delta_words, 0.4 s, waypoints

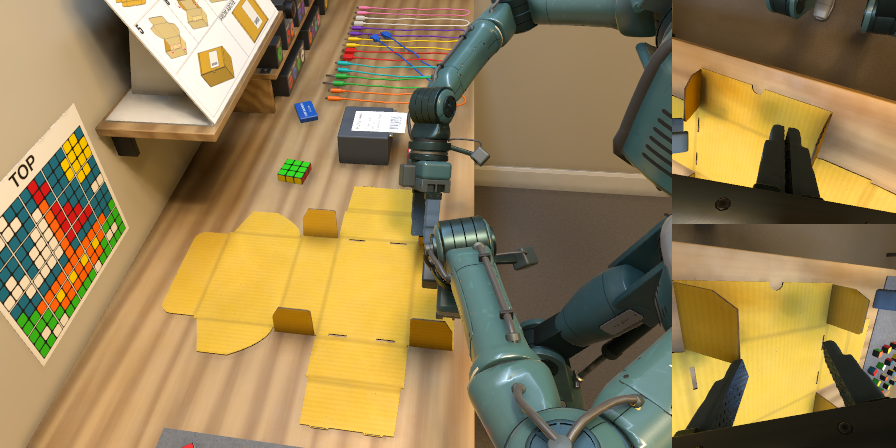R 104 678 676, -10 81 -58, 14 -56 -82, 70. L 131 671 532, 7 93 37, -16 38 -91, 2. Base. Camera 1553, -4 69 72, 100 6 0

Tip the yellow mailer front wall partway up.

R left 28 down 5 near 24 tipaway 2 ccw 14 tipleft 10 L right 23 down 28 near 27 tipnear 15 tipleft 3 close 2
